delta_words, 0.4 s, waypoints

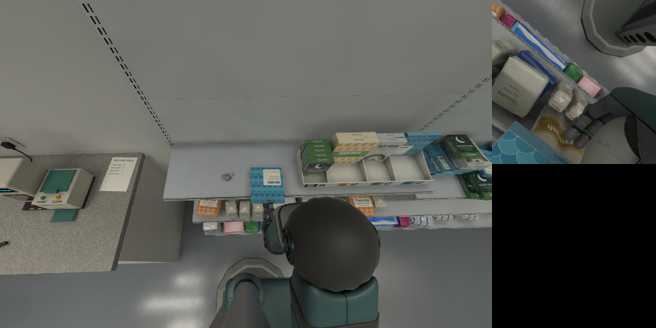R 96 770 209, 0 37 93, -9 93 -37, 33, tips 15 23 124, 21 71 125, 4 71 125. Base. Head 90 62. Camera 890, 0 88 47, 100 0 0

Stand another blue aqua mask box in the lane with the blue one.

R up 1 away 37 tipaway 0 open 1t500500500i500501500m500501500 B500500500 E499500
